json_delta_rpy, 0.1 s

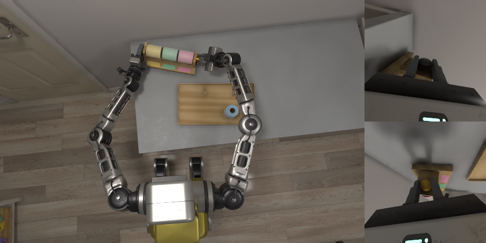R 694 -138 871, 38 57 -73, -93 21 -31, 27. L 763 159 867, 96 -22 -19, 19 -4 98, 33. Base. Camera 210 -36 1905, 16 0 -99, -3 -100 -1

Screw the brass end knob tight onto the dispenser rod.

{"right": {"position": {"x": -0.1, "y": -0.6, "z": 0.3}, "rotation": {"roll": -0.9, "pitch": -3.4, "yaw": 0.1}, "grip": 0.38}, "left": {"position": {"x": 0.1, "y": 0.1, "z": -0.7}, "rotation": {"roll": 0.5, "pitch": 2.5, "yaw": 0.1}, "grip": 0.00}}
